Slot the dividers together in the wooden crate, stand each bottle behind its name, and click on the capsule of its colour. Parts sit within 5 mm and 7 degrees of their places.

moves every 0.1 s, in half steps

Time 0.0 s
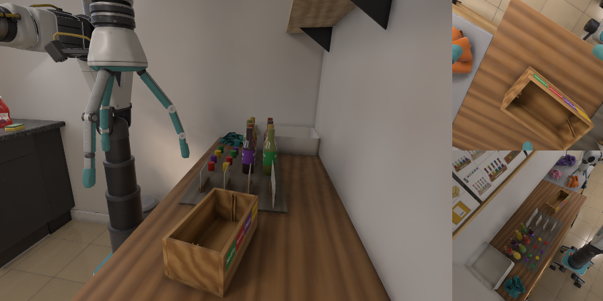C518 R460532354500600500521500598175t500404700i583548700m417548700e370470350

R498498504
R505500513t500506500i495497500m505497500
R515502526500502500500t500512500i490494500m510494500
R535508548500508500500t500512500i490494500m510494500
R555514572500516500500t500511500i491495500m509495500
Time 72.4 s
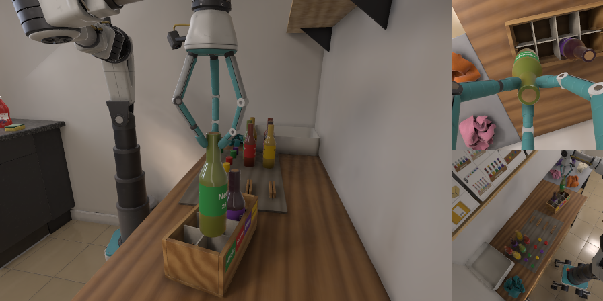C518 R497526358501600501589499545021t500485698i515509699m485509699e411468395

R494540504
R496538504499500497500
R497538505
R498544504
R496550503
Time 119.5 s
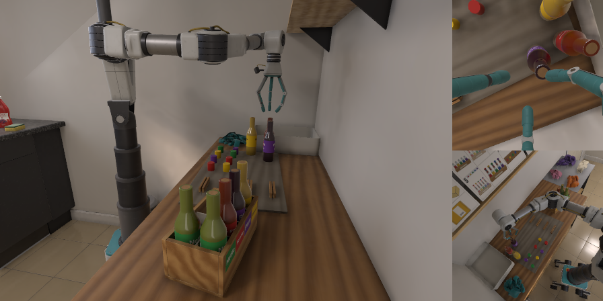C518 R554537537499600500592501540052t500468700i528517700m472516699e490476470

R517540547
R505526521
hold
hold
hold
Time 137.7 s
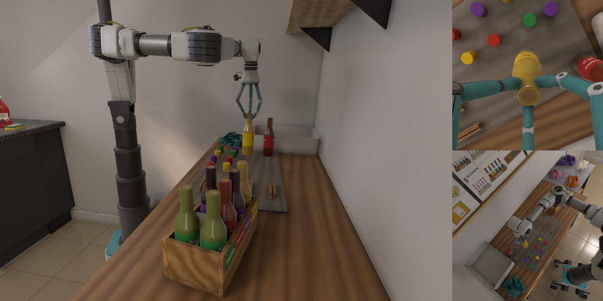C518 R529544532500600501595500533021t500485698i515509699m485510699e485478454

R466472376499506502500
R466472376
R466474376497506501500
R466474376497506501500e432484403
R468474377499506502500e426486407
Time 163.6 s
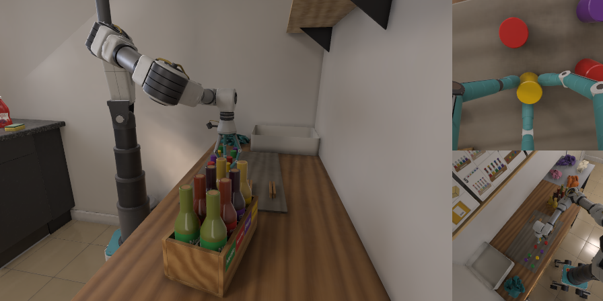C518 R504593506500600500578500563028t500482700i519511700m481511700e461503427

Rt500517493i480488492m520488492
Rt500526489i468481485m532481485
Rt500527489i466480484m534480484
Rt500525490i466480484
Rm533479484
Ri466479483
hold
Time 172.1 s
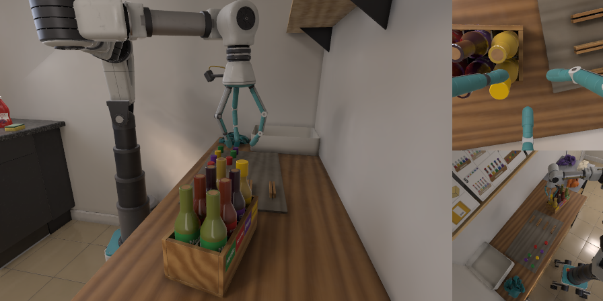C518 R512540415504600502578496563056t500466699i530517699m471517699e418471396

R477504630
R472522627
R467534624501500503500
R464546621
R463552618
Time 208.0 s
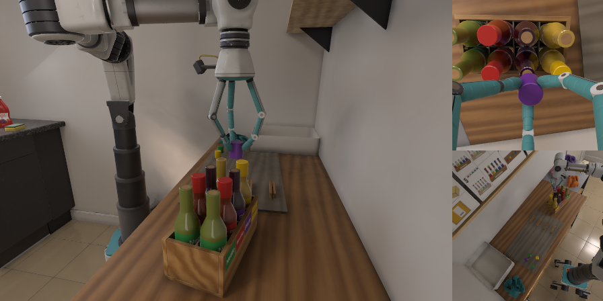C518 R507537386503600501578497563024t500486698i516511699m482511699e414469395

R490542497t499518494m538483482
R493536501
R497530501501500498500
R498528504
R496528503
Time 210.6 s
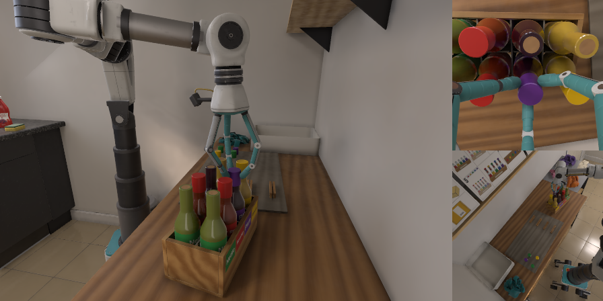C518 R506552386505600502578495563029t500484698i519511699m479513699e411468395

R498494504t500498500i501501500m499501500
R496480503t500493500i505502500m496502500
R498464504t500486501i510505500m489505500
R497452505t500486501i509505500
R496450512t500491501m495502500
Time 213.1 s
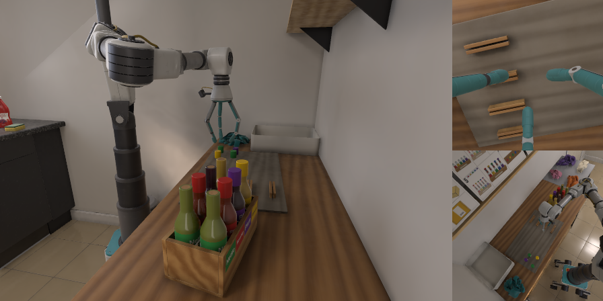C518 R499558487502600500578498563056t500466699i530517699m470517699e445490409

R483526632
R483526632501500503500
R483528632
R485530633e568548592
R485532631
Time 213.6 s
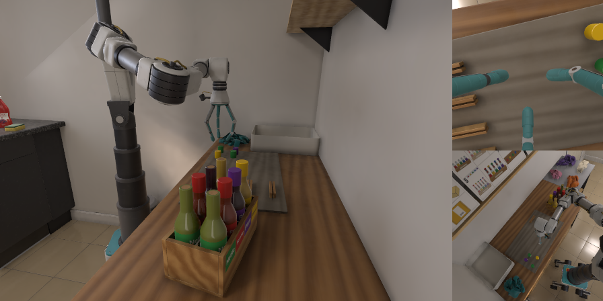C518 R496565515500600500578500563056t500466699i530517699m470517699e463503428

R485532631
R485536629500500500500
R484542626
R486550618
R487556606
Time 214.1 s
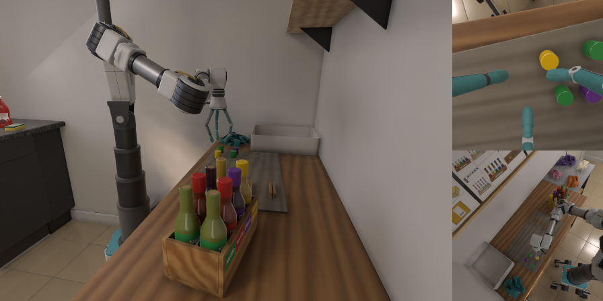C518 R494574542500600500578500563056t500466699i530517699m470517699e473513452

R490554578
R492548547
R495530522
hold
hold
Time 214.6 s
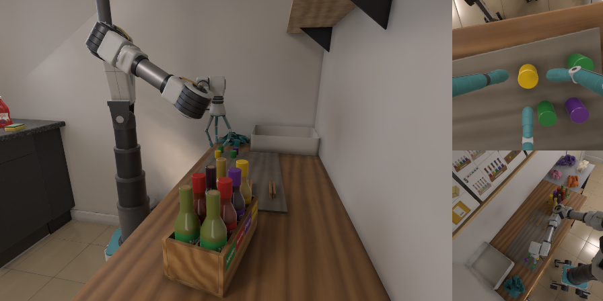C518 R493582550500600500578500563056t500466699i530517699m470517699e474519461

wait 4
R498498499
hold
hold
hold
R497512501t500503500i498499500m502499500
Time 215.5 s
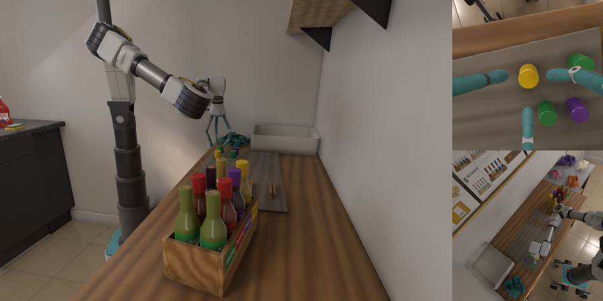C518 R493582550500600500578500563056t500466699i530517699m470517699e474519461

R499526502t500505500i496498500m504497500
R499542502
R498548504t500505500i496498500m504498500
R496546503t500505500i496498500m504498500
R497536501t500505500i496498500m504498500
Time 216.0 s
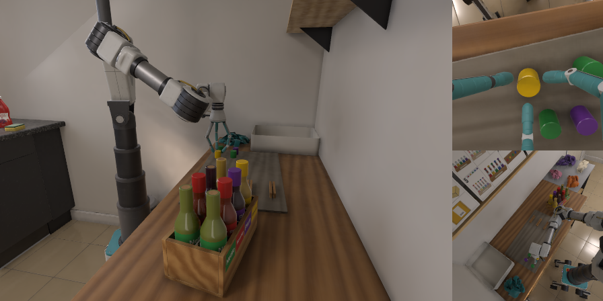C518 R493591550500600500578500563042t500474699i524514699m476514699e472522461

R496522503500500500500t500505500i496498500m504498500
Rt500505500i496498500m504498500
Rt500505500m504498500
R499498502t500505500i497498500m504498500
Rt500505500i497498500m504498500
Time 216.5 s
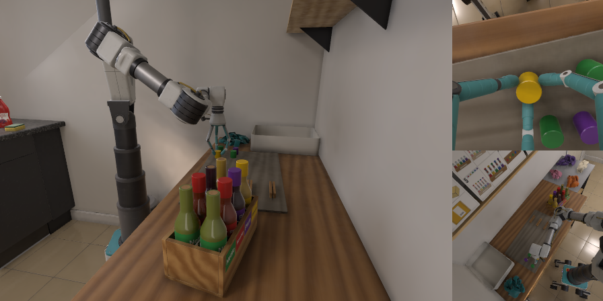C518 R493594550500600500578500563029t500481699i519511699m482511699e471523461

Rt500499500i501500500m499500500
Rt500509497i488493496m512492496
Rt500520492i475486490m524485489
R497498501t500528489i466481485m534480484
Re503492495
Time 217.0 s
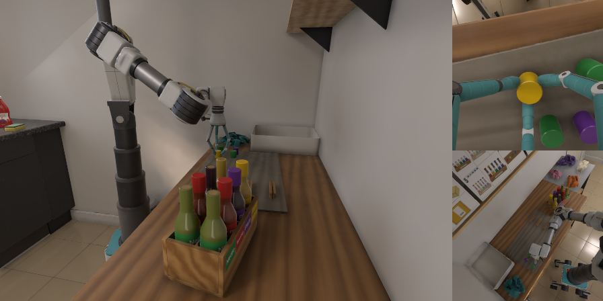C518 R493594550500600500578500563025t500484698i518510699m483510699e471523461

Rt500525490
hold
Ri467480485
hold
hold
R499482502
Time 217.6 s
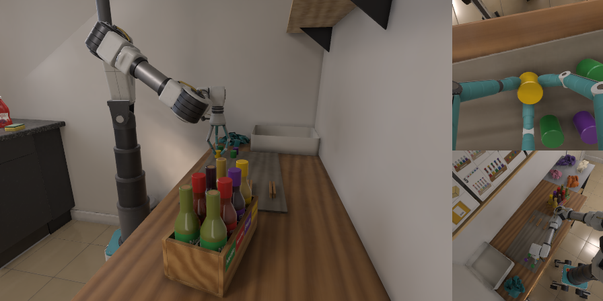C518 R493594550500600500578500563024t500484698i517511699m484511699e472523461

R499466497
R499448479
R498440454500502500500
R500434424500506500500
R502434398500510500500
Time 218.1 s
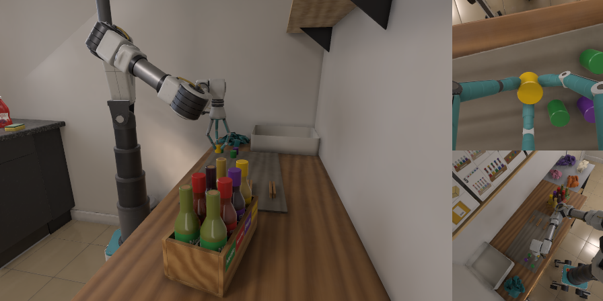C518 R493584543500600500579499562024t500484698i517511699m484511699e472518454

R506438382499512502500
R504442377499514502500t500524491i467481484
R503444374497514501500
R503446374497516501500
R504448372497516501500e438434393
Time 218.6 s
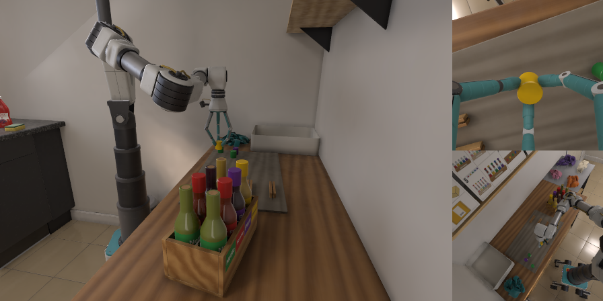C518 R494572519500600500584500554024t500484698i517511699m484511699e463508431

R506450373500516500500
R506452371500518500500
R505452370500518500500
R505452370499518502500
R504452372497518501500
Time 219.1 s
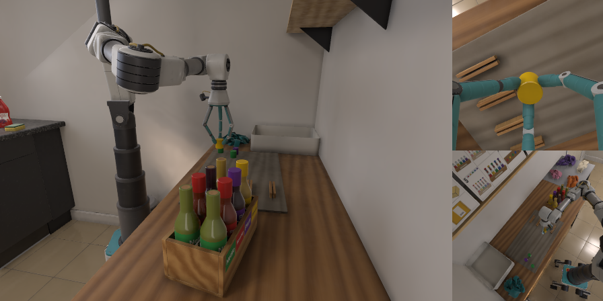C518 R496561488500600501591500542024t500484698i517511699m484511699e446493411

R504452372497518501500
R504450372498518499500
R504448372500518500500
R504448372500518500500
R503446374499518502500
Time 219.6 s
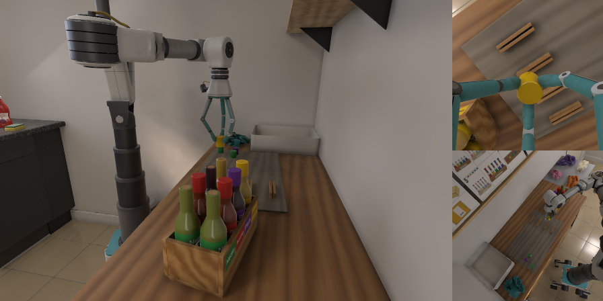C518 R497551460500600500596500529024t500484698i517511699m484511699e428479399

R504446372497518501500
R503446374498516499500t500523492m533479484
R503446374498516499500
R501446373498514499500
R501446373498514499500
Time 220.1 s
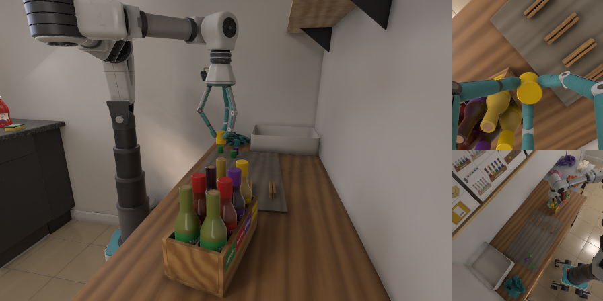C518 R499540431500600500599500517024t500484698i517511698m483510699e414469395

R502450376500512500500
R503456383500510500500
R500468406
R501480431
R498490463497502501500
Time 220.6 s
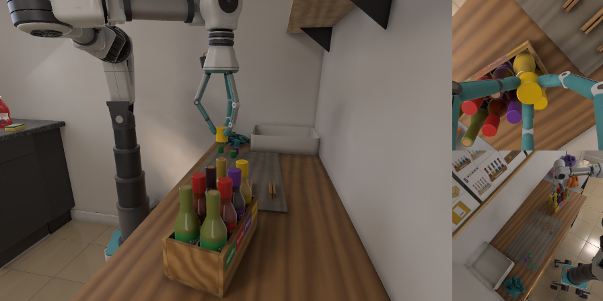C518 R499532408500600501599500511024t500484698i517511698m483510699e408465394

hold
hold
R497498501m534481484
hold
hold
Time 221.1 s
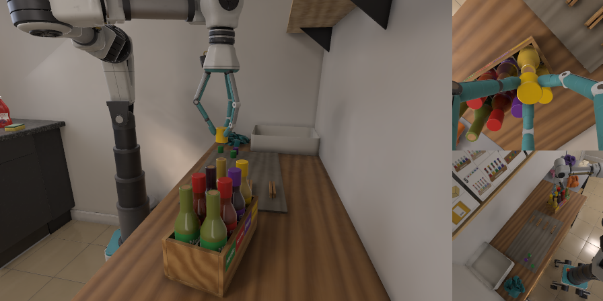C518 R499532406500600500599500510024t500484698i517511698m484510699e408465394

R496512503499500497500
R496530504500500496500e487498498
R494546504498500495500e481500497
R494552504499500493500
R494548504
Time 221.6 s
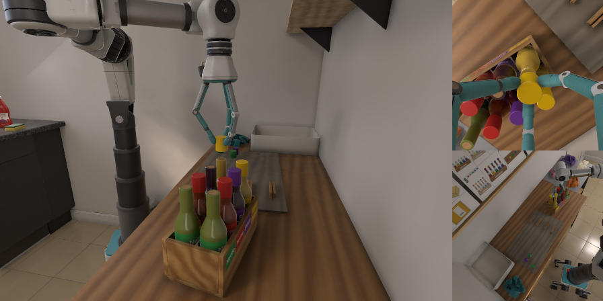C518 R499538406502600499599498510024t500484698i517510698m484511699e406464394

R496540503
R496534503
R498534504
R496536503
R498538504
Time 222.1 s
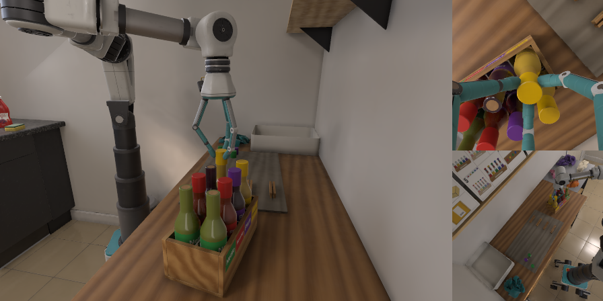C518 R499547406503600499599497510024t500484698i517510698m484511699e406464394

R496536503
R496530503
R497524501
R496522503
R497522501
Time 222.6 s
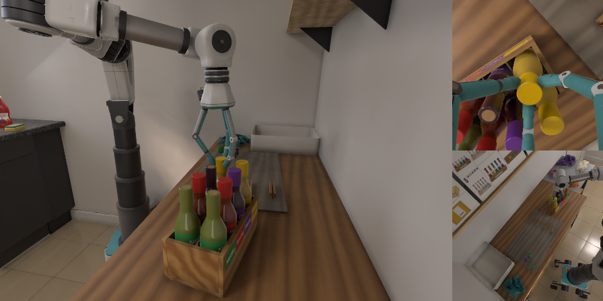C518 R499553406504600499599496510024t500484698i517510698m484511698e406465394

hold
R499508502t500525490i468481486m532480485
R497498501
R496492503
R495488502
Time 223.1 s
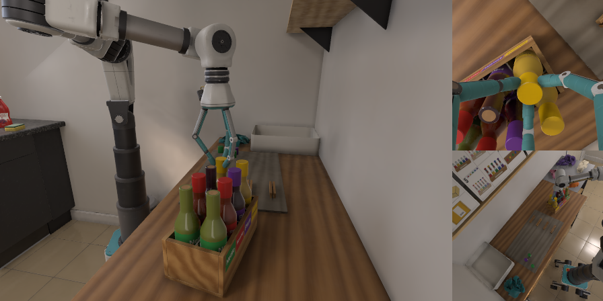C518 R499553406504600499599496510024t500484698i517511698m484511699e406465394

hold
hold
R496490504
hold
hold
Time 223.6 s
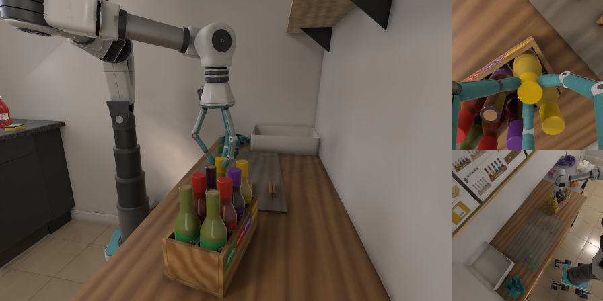C518 R499552406503600499599497510024t500484698i517511699m484511699e405464394

hold
hold
R496496503t500515495i480488492m520488492
R496498503t500503499i496498499m504498499
R496500503t500499500i501500500m499500500
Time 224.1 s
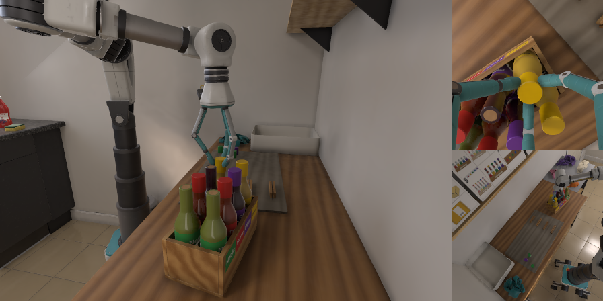C518 R498552406503600499599497510025t500484698i518511699m484511699e405464394

Rt500499500i501501500m499500500
Rt500499500i501501500m499501500
R499494502t500498500i502501500m499501500
R498480504t500491500i506503500m493503500
R498462504t500483501i510505500m490505500
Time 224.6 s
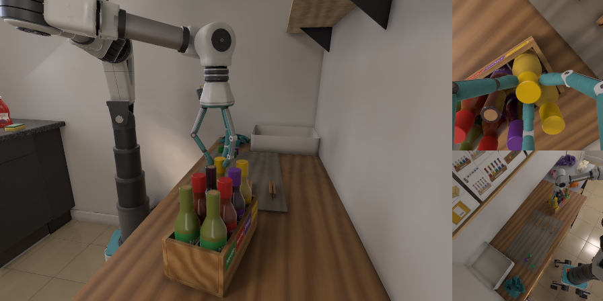C518 R498552406503600499599497510032t500480698i521513699m481513699e405464394

R497450505t500487501i508504500m491504500
R496448512t500494501
R501452534500498500500
R504456563500494500500
R510462597500490500500
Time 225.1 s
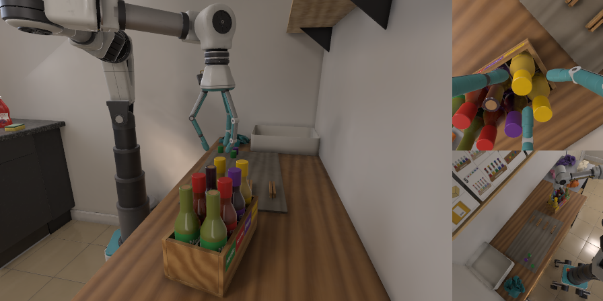C518 R499542411504600499599496511056t500466700i530517699m471517699e406464394

R512472618499486502500
R517488632499484502500
R519504635499482502500
R521520636502480501500
R519530635502478501500
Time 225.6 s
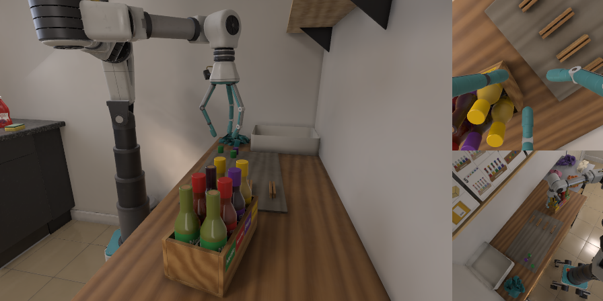C518 R503540437503600499597497523056t500466700i530517699m471517699e419472396

R518538634502478501500
R516540633500478500500e585552536
R514540632500476500500e581548539
R513538634500476500500
R511538633502476501500
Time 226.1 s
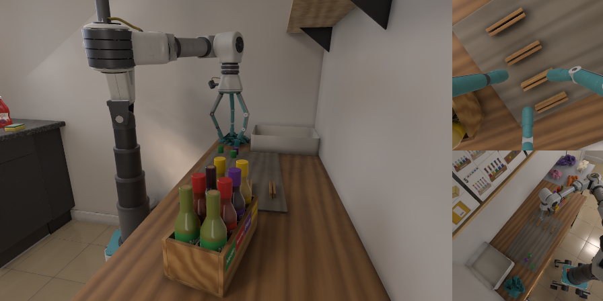C518 R507549466502600500592498540056t500466700i530517699m471517699e439484405

R511536635502476501500
R511534635500474500500
R508534636500474500500
R506534635500476500500
R506532635500476500500
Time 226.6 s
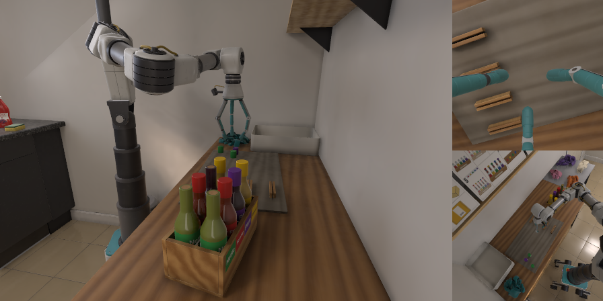C518 R510557495501600500583499556056t500466700i530517699m471517699e457497421

R503534636500476500500e570538589
R505534637500476500500
R506536635500478500500
R504538634500480500500
R503542631500480500500
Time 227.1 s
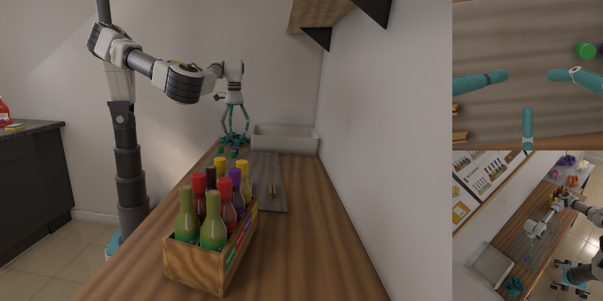C518 R512566524500600500572500569056t500466700i530517699m471517699e472505443

R502546631500482500500
R502554622500484500500
R501560610501486498500
R501558579
R498550548
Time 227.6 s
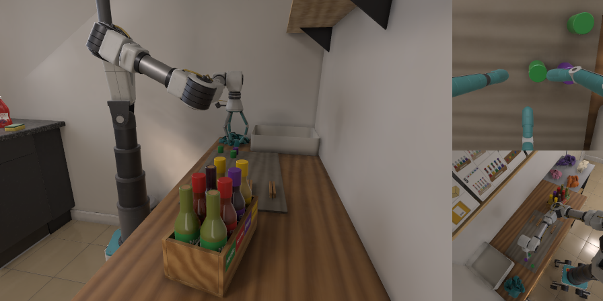C518 R513578549500600499563501577056t500466700i530517699m471517699e479512465

R498532521
R497516510
hold
hold
hold
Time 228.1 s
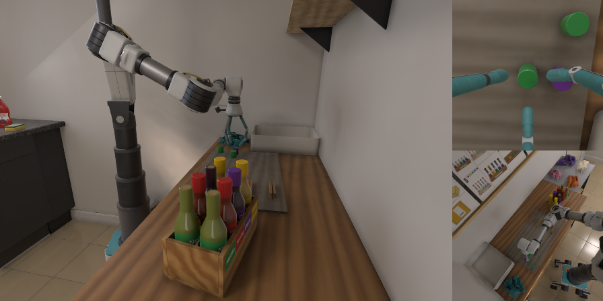C518 R513582551500600500563500578056t500466700i530517699m471517699e478515467

R497510501t500503500i498499500m502499500
R497524501t500505500i496498500m504497500
R497540501t500505500
R497550501t500505500i496498500m504498500
R497546501t500505500i496498500m504498500
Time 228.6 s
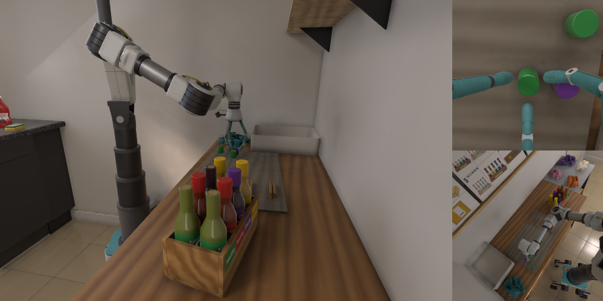C518 R513590551500600500563500578044t500473700i525515699m475514699e477517467

R499536502500500500500t500505500i496498500m504498500e496508500
R499520502t500505500i496498500m504498500
Rt500505500i497498500m504498500
Rt500505500i497498500m504498500
Rt500505500i497498500m504498500
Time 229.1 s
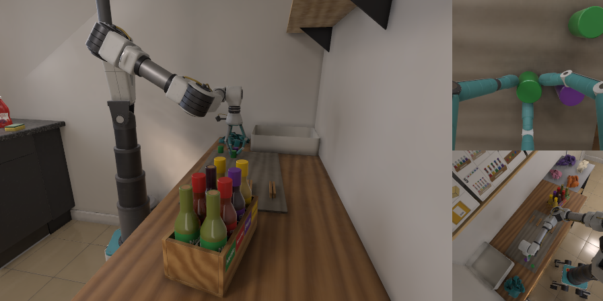C518 R513593551500600500563500578030t500480700i520512699m481511699e477518467

R497498501t500505500i497498500m504498500
Rt500501500i500499500m501499500
Rt500510496i487492495m513492495
Rt500520492i474485490m526484489
Rt500527488i466481484m534480483
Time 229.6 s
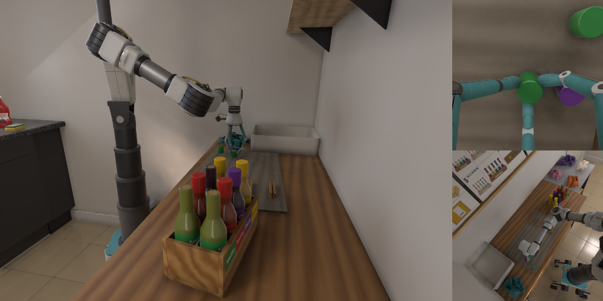C518 R513593551500600500563500578025t500484699i518511699m483510699e477518467

Rt500526490m533480484
Rt500524491i467480485
Rm534479484
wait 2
R496484503
R496472498
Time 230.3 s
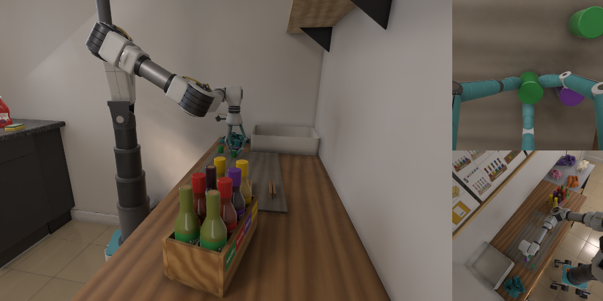C518 R513593551500600500563500578024t500485698i517511699m483511699e477518467

R497464483
R496464460
R494460428
R493454402
R490450386
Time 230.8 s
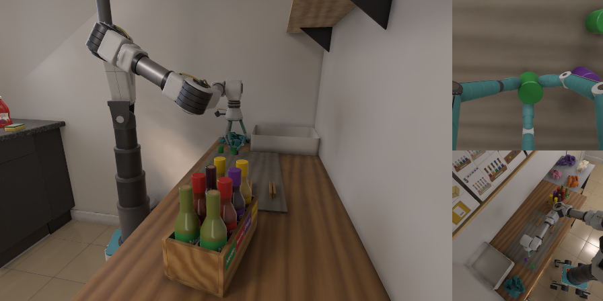C518 R512585541500600500563500578024t500485698i517511699m483511699e475515457

R489450378
R490448377
R490448377e455450394
R490448377i467479484m534480483
R490448377
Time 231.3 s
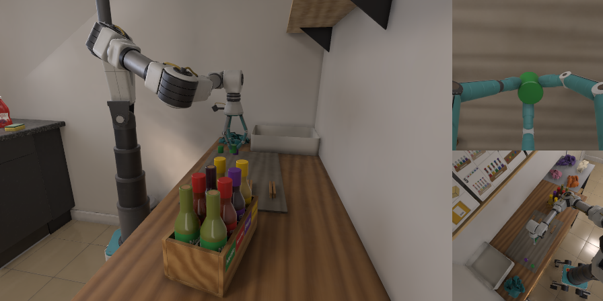C518 R511574513501600500563499578024t500485698i517511699m484511699e466505433

R488448377
R489448376
R490448377
R490446377
R489446378
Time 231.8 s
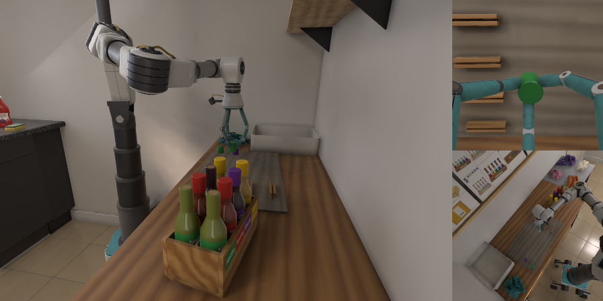C518 R509564486500600500563500578024t500485698i518511699m484511699e451494415

R488446377
R486446377
R485446378
R485446378
R484448376
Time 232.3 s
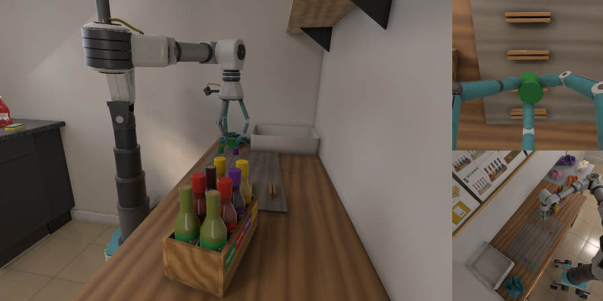C518 R507554462500600500563500578024t500485698i518511699m484511699e434482402

R484450376t500522492i466481484
R484452376
R484452376
R485452374
R486452372
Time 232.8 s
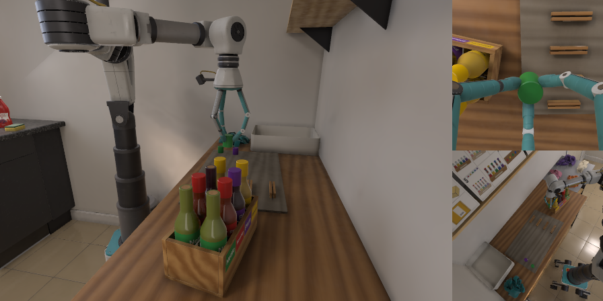C518 R504543431500600500563500578024t500485698i517511699m484511699e419472396

R485454374
R485456374
R485456374
R486458372
R484460371
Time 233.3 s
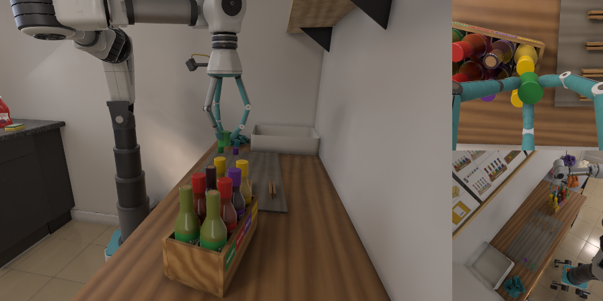C518 R501534403500600501563500578024t500485698i517511699m484511699e409466394

R484464371e486500497
R484466371
R484472371
R484478371
R485492378i466480484m535481483
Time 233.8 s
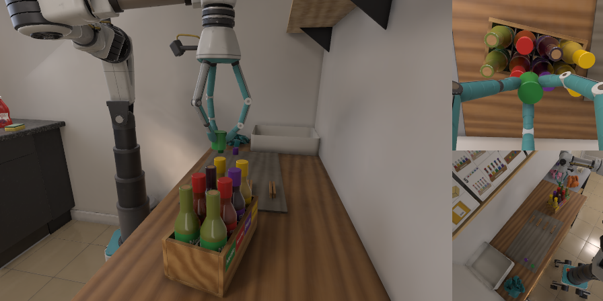C518 R498527375500600501563499578024t500485698i517511699m484511699e408466394

R488504391
R490520421
R492528453
R493520479
R496508496
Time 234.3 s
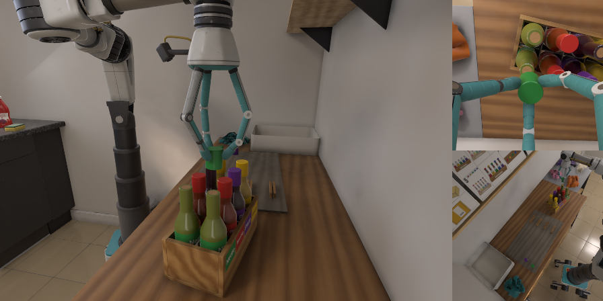C518 R497531358500600501563500578024t500485698i518511699m484511699e411467395

hold
R496498503498500499500
hold
R496496503
R496504503501500498500
